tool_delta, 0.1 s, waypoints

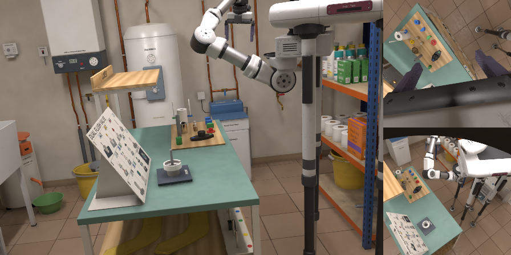R 221 92 1786, -7 99 15, 93 11 -35, 110. Base. Camera 572, -3 28 96, 100 10 0

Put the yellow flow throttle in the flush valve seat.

R499500499500500500500 B516476512
